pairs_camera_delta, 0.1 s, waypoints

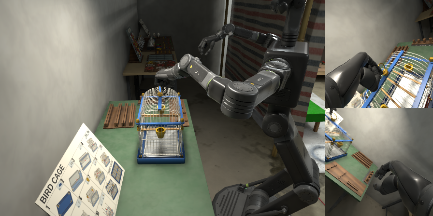R 281 -370 1589, -32 88 36, -93 -21 -30, 17, tips 15 31 124, 24 63 125, 7 63 125, -10 41 65, -21 39 60. L 2 -94 1128, -20 73 66, 79 52 -34, 0, tips 21 -44 80, 18 -46 124, 6 -43 74, -10 -40 66, -23 -39 60. Base. Camera 752, -2 -90 -44

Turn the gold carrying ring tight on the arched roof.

R: position x=+0 y=+1 z=-1 rotation rx=-0.1 ry=+0.9 rz=+0.2 grip=-1 thumb thumb_x=+0 thumb_y=+0 thumb_z=+0 middle middle_x=+0 middle_y=+1 middle_z=+1 ring ring_x=+0 ring_y=+0 ring_z=+0 little little_x=+0 little_y=+0 little_z=+0 | L: position x=-2 y=+0 z=+0 rotation rx=-0.1 ry=+0.2 rz=+0.2 thumb thumb_x=+0 thumb_y=+0 thumb_z=+1 index index_x=+0 index_y=-1 index_z=+0 middle middle_x=+0 middle_y=+0 middle_z=+0 ring ring_x=+0 ring_y=+0 ring_z=+0 little little_x=+0 little_y=+0 little_z=+1 | base forward=+0 left=+0 turn_left=+0.0
